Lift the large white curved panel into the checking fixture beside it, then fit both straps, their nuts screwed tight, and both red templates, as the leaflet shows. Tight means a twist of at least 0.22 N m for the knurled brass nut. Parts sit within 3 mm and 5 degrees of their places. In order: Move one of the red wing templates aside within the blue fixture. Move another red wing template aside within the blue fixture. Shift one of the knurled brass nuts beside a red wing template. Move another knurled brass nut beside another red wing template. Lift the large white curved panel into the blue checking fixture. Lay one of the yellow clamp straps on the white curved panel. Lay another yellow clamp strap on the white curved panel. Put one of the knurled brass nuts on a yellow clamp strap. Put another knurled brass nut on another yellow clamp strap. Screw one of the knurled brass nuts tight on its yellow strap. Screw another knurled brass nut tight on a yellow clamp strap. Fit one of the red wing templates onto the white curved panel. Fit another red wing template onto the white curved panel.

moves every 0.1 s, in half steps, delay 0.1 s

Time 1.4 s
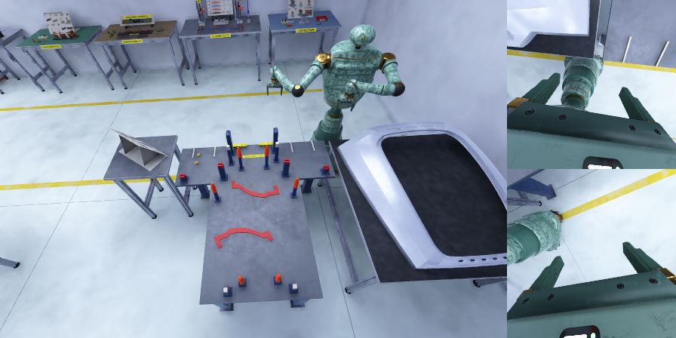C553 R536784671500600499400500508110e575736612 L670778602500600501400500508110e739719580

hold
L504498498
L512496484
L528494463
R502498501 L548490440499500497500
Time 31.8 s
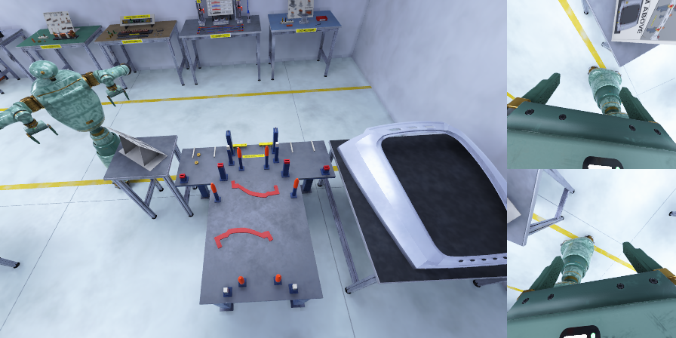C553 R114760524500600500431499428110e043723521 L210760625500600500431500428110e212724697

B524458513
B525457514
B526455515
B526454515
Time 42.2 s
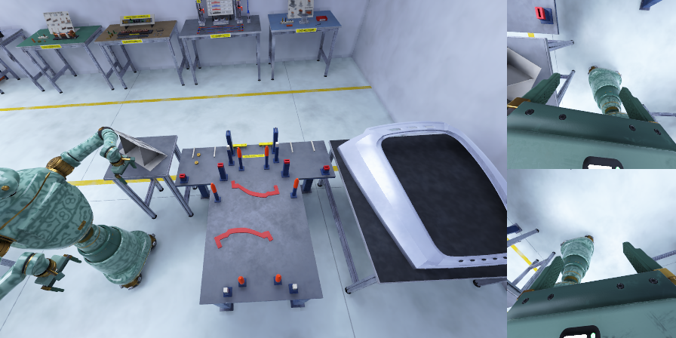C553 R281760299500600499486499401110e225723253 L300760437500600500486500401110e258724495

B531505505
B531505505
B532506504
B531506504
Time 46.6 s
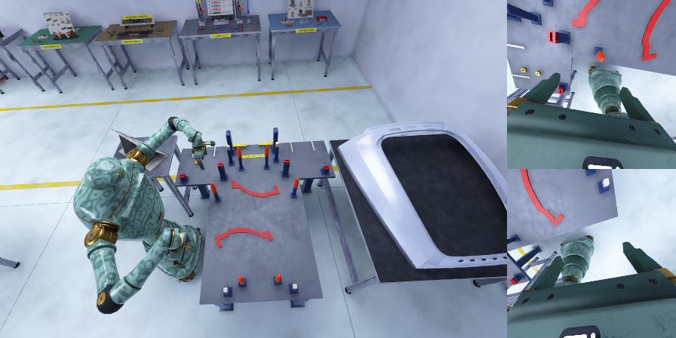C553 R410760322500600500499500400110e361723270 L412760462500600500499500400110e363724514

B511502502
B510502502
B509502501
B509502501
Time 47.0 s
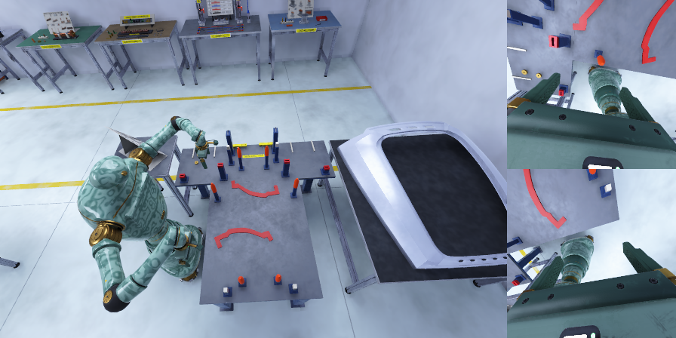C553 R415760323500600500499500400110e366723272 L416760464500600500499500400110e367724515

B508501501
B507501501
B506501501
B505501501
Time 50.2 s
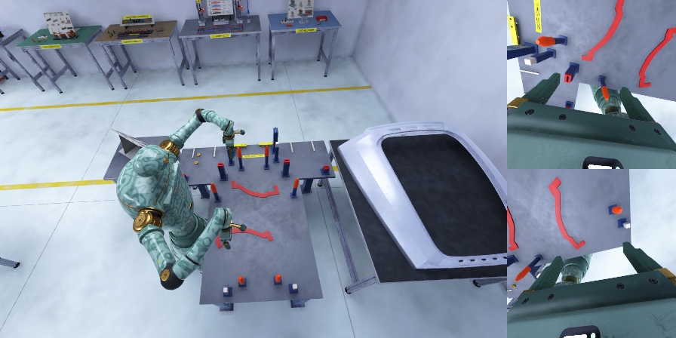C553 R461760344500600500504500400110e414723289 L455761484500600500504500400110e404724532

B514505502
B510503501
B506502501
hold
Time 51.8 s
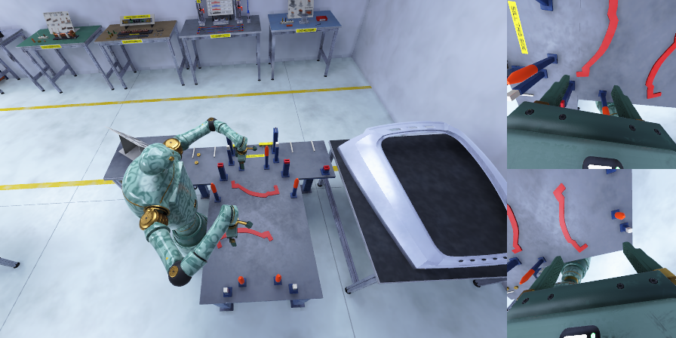C553 R467760346500600500505500400110e421723292 L472792477500600500491500400078e420741529

L538600471501514498500e526568459
L538598471499514497500
L537598473499514497500
L537598473499512497500
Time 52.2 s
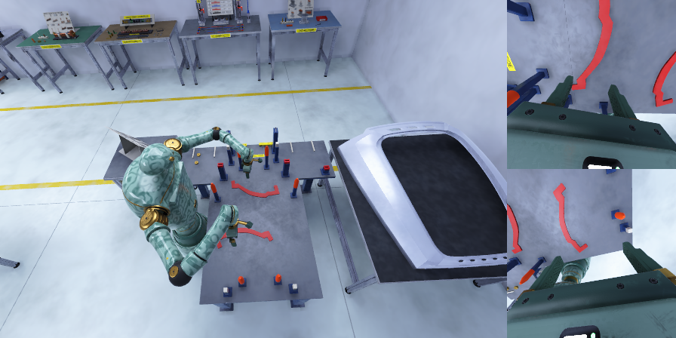C553 R467760346500600500505500400110e421723292 L480813471499600500481500402066e425754520

L539600472501512498500
L537592473501512498500
L523560481499508497500
L508522493499504497500
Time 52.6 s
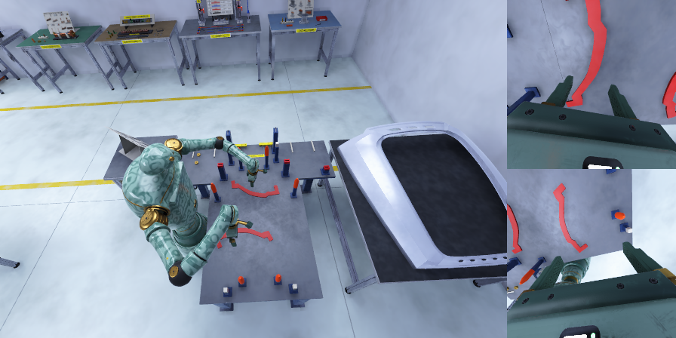C553 R467760346500600499505499400110e421723292 L488833465499600500473500404066e429765508

hold
hold
hold
hold
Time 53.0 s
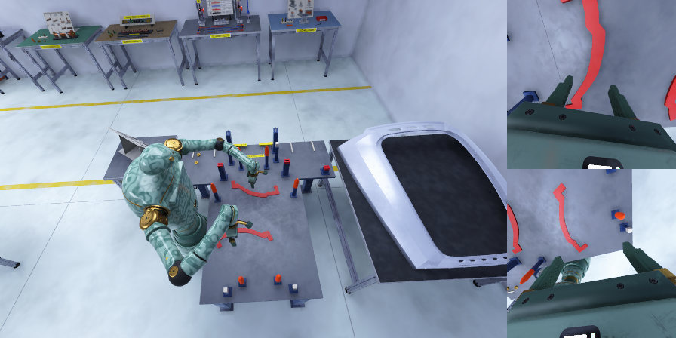C553 R467760346500600500505500400110e421723292 L488834465500600500472500404066e430767506

L499534497
L501566494500498500500
L501584491
L502582492501498498500
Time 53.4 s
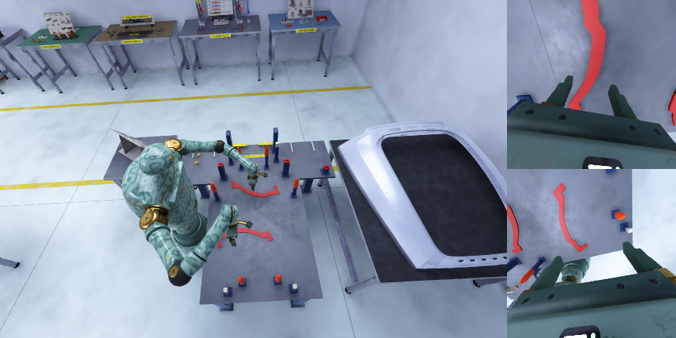C553 R467760346500600500504500400110e421723292 L489842464499600500473500404066e429770504

L501582491501498498500
L501576491
L501562494499498497500
L501548498
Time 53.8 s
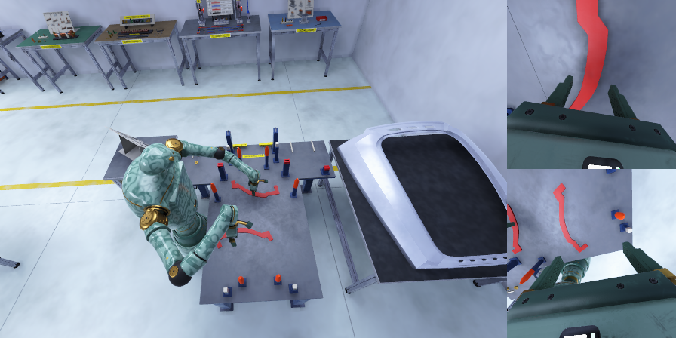C553 R467760346500600500505499400110e421723292 L489859463499600500474500404066e429778495

L500536500
L498528499
L498524499
L500522500
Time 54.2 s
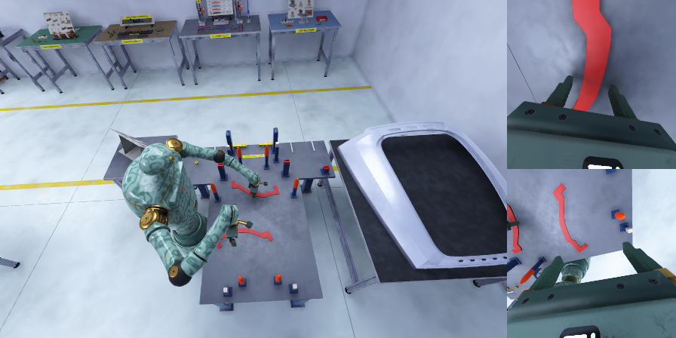C553 R467760346500600500505500400110e421723292 L489867462500600500474500403066e428781490

L500512500
hold
hold
L499500502500500500460
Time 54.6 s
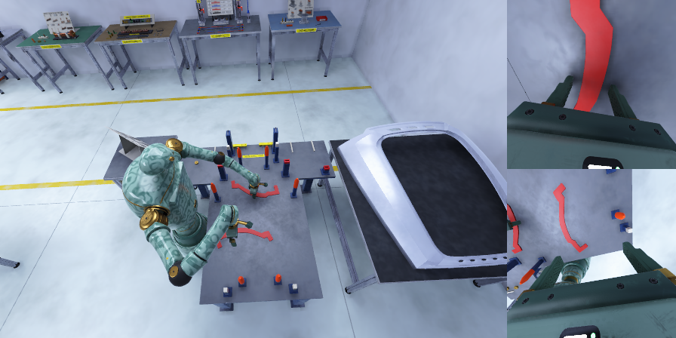C553 R467760346500600500505500400110e421723292 L489869462500600500474500403066e428782487

L500500500500500500460
L500498500500500500460
L500498500500500500465
hold
hold
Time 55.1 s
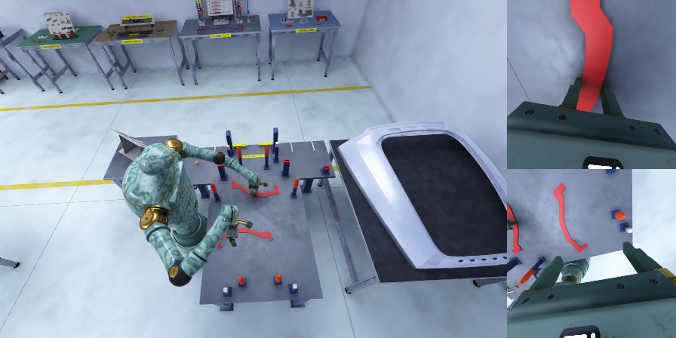C553 R467760346500600500505500400110e421723292 L489869462500600500474500403036e428782487

hold
hold
hold
L501496498
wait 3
R497538526 L497470501
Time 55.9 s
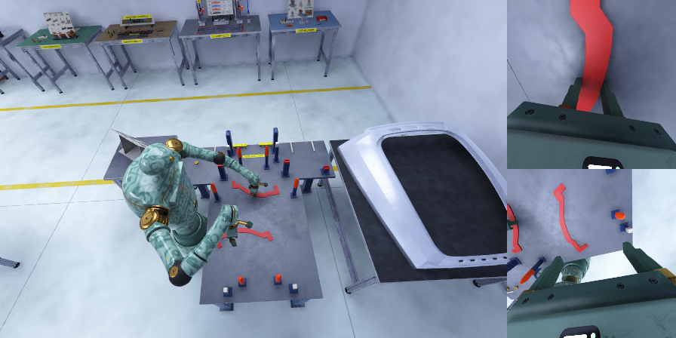C553 R467760346500600500505500400110e421723292 L489869462500600499474500403036e428782487

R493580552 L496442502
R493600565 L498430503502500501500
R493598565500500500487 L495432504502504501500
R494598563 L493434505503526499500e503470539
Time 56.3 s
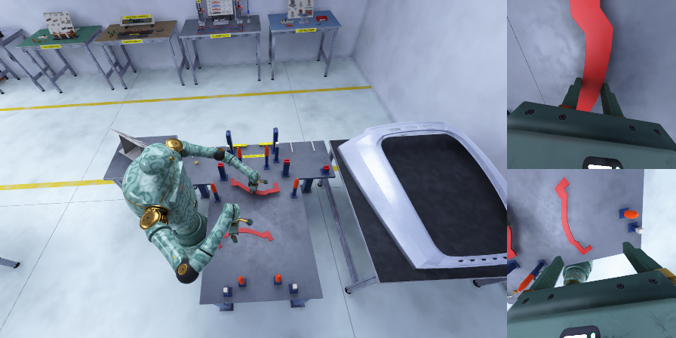C553 R466776357500600499504499400109e426729295 L489858462500600500474500403036e428779494

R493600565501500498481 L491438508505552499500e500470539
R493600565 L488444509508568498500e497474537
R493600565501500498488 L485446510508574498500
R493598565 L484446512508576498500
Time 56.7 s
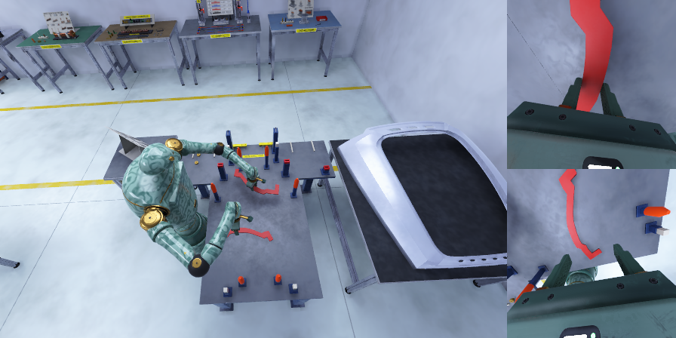C553 R465797370499600499504499400066e433740303 L487847464503600503439504421036e428774502

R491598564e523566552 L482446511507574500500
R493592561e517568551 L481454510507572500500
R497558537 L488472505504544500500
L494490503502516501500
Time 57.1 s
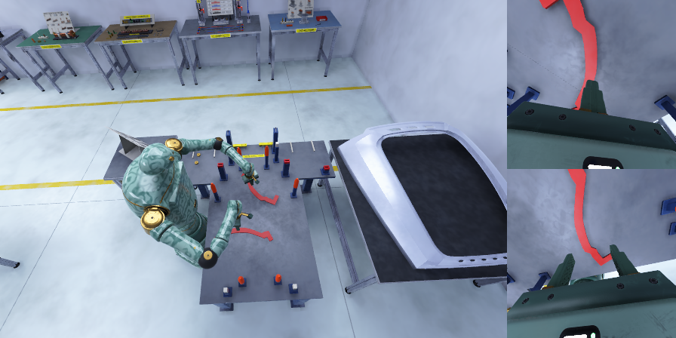C553 R463817383499600500504500400066e438753314 L483836466507600506408509461000e426769510

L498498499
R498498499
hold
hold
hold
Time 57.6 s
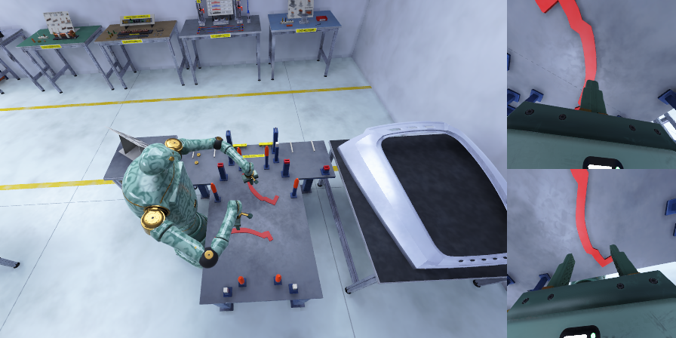C553 R463818383500600500504500400066e438755315 L483836466507600506407509463000e426769511

L500498500500498500540
L507492511494476506540
L516486525487448511540
L514486524488452509536
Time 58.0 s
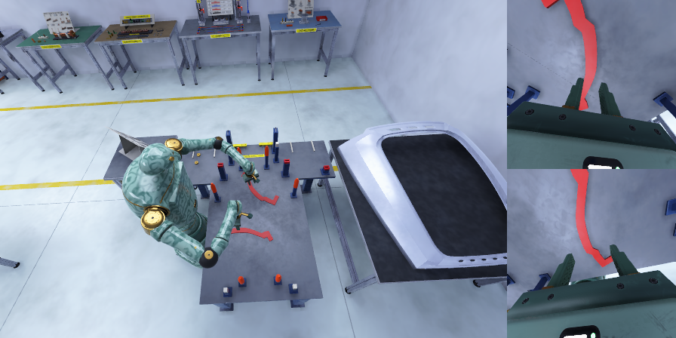C553 R463818383500600500504500400066e438755315 L484835468504600504412505452040e426768511

hold
hold
L500498500500500500500
hold
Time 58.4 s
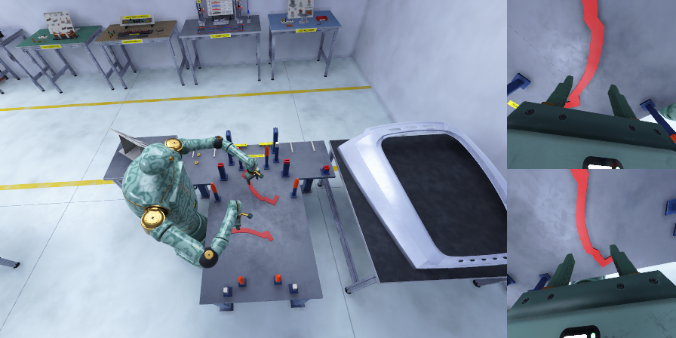C553 R463818383500600500504500400066e438755315 L486834470500600500421500439066e427767511

L500500500
hold
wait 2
L497500501
hold
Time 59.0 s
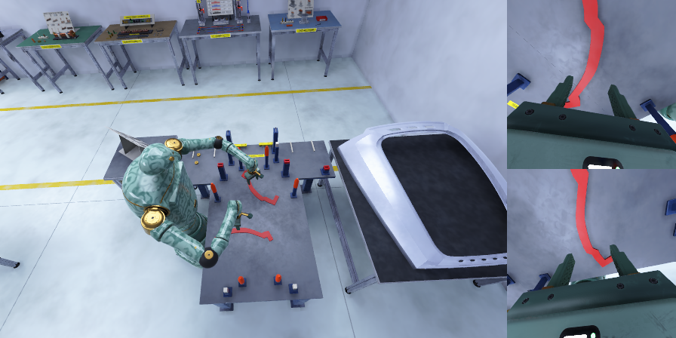C553 R463818383500600500504500400066e438755315 L486834470500600500421500439066e427767511

hold
hold
L500532496
L503566490
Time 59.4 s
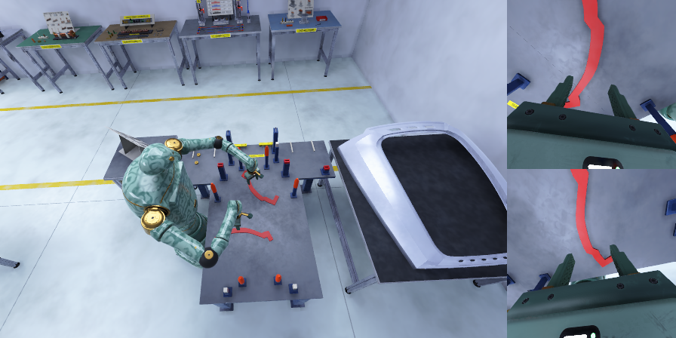C553 R463817383500600500504500400066e438755315 L486834470500600500421500439066e427767511

L504584489
L506584490500498500500
L503582490
L503576490
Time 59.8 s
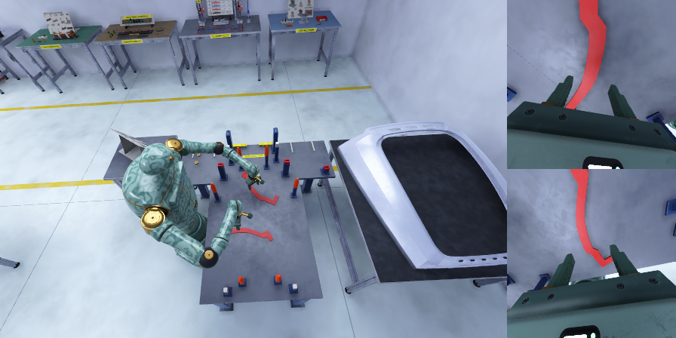C553 R463818383500600500504500400066e438755315 L487852468499600500421499438066e427774504

L504562493
L502548497
L501534498
L500528500501500498500
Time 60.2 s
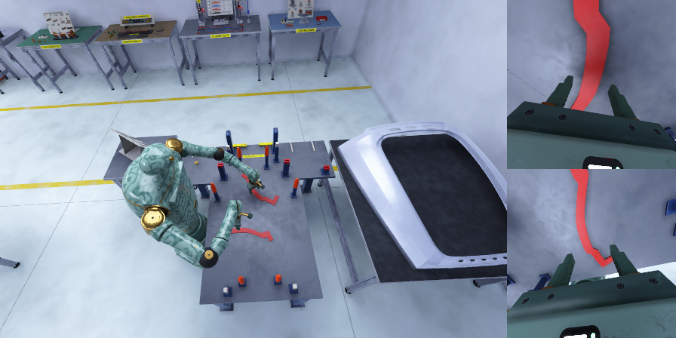C553 R463818383500600500504500400066e438755315 L487864467499600500421499438066e427780495

L500524500
L499522502
L498514499
hold
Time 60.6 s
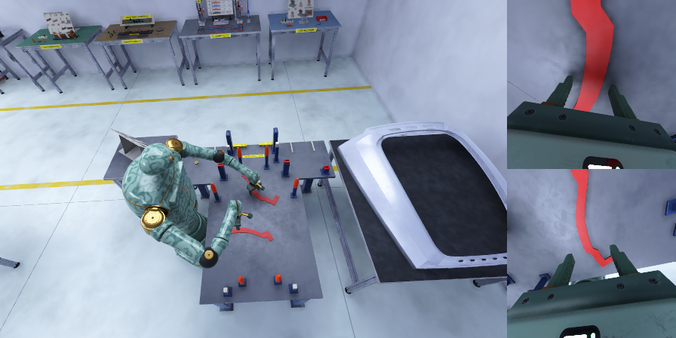C553 R463818383500600500504500400066e438755315 L487869467500600500421500438066e427782491

hold
L500498500500500500460
L500498500500500500460
L500498500500500500460
